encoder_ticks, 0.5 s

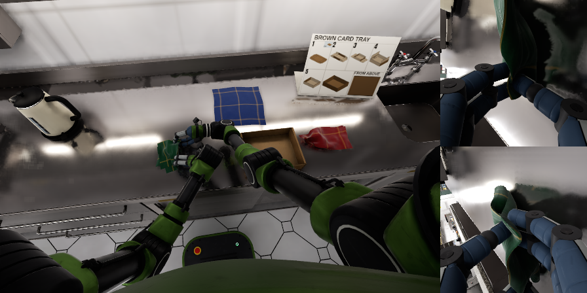R joints -13 32 30 104 -82 60, 586 120 49, 1 85 -53, -1 -53 -85, 0, tips 0 -9 143, 12 3 147, -12 2 146. L joints -37 3 91 -22 -91 109, 484 121 45, 36 79 -50, -1 -53 -85, 0, tips 0 7 144, 12 -9 146, -12 -6 147. Torso joints 760. Base. Camera 99 -10 847, 48 -7 -88, -15 -99 0
1903,2410,2389,3228,1113,2727,0,0,-9,143,12,3,147,-12,2,146,1632,2083,3085,1798,1015,3288,0,0,7,144,12,-9,146,-12,-6,147,760,0,0,2048

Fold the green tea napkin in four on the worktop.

1903,2411,2388,3228,1113,2727,0,0,18,127,12,-21,132,-12,-19,133,1632,2084,3085,1798,1014,3288,0,0,-1,140,12,-2,143,-12,4,142,760,0,0,2048
